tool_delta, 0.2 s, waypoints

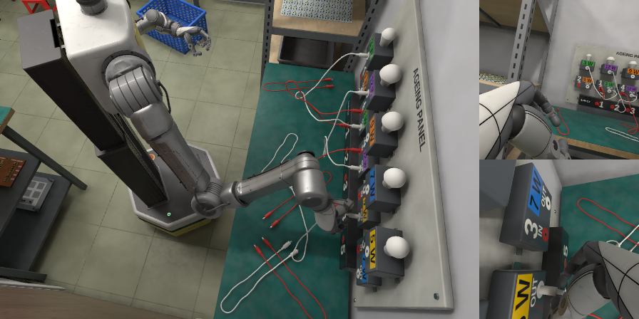R 307 867 245, 77 53 35, -18 71 -69, 7, tips 17 34 122, 18 68 124, 7 47 80, -11 43 71. L -173 929 981, 48 52 -71, -86 42 -27, 11, tips 17 -32 122, 18 -70 124, 7 -47 80, -11 -44 71. Base. Camera 1868, -2 90 45, 100 2 0

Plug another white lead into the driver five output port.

R496501498500500500499t500500500i500500500m500500500r500499501 L500500500500500500501t500500500i500500499m500500500r500500500 B500500500
